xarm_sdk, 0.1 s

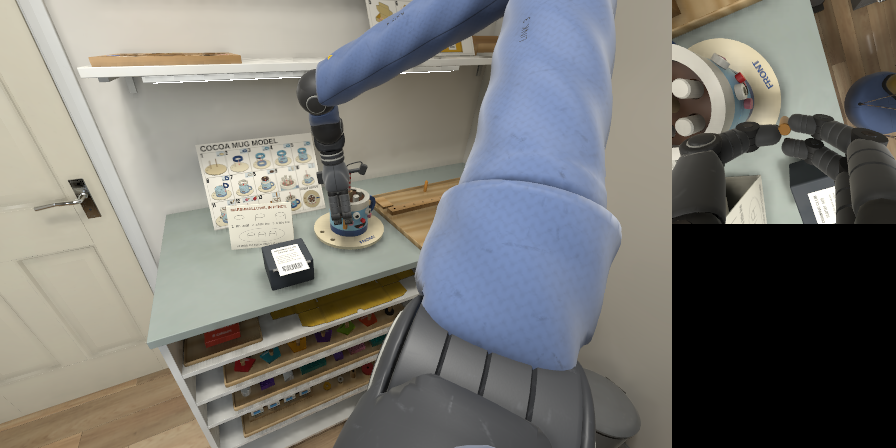R 445 -718 130, -12 -11 -99, -51 86 -3, 3, tips 0 -14 159, 15 14 160, -15 8 158. Base. Head -60 32. Camera 99 -86 561, 43 -73 -53, -86 -51 0
arm.set_servo_cartesian([444.9, -718.0, 130.0, -178.3, -9.3, -149.4])
arm.set_gripper_position(17)
arm.move_thumb(0.0, -14.5, 158.5)
arm.move_index(15.2, 13.8, 160.5)
arm.move_middle(-15.2, 8.3, 158.4)
base.move(0.0, 0.0, 0.0)
head.move(-59.6, 31.7)

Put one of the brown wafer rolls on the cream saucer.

arm.set_servo_cartesian([491.0, -709.3, 122.6, -178.1, -9.3, -154.7])
arm.set_gripper_position(0)
arm.move_thumb(0.0, -11.1, 156.7)
arm.move_index(15.2, 7.9, 157.5)
arm.move_middle(-15.2, 9.0, 158.8)
base.move(0.0, -0.1, 0.0)
